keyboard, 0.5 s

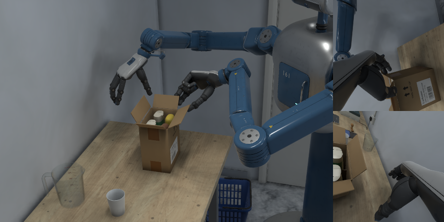R -203 933 1842, 0 100 0, -89 0 -45, 136, tips 21 -15 175, 30 148 177, 6 149 178, -18 150 173, -40 147 146. L 31 922 1726, -73 54 -43, 51 0 -86, 62, tips 22 -25 176, 33 -108 178, 9 -108 178, -14 -57 93, -30 -55 84. Camera 1165, -3 48 87, 100 5 0

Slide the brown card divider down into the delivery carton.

L> r5 w1
